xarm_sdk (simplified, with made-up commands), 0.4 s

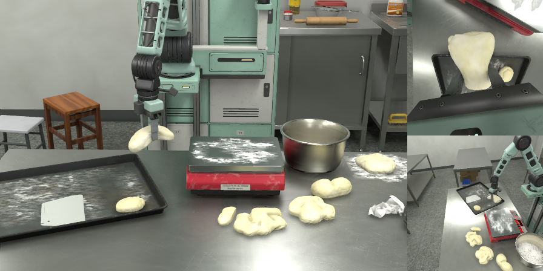R 599 -182 970, 0 0 -100, 81 58 0, 51. Camera 2272 35 1661, -92 -2 -38, -3 100 0
arm.set_servo_cartesian([599.3, -182.1, 969.7, 179.9, 0.0, 125.8])
arm.set_gripper_position(390)

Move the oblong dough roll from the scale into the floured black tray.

arm.set_servo_cartesian([603.9, -275.8, 922.8, 179.9, 0.1, 124.6])
arm.set_gripper_position(383)
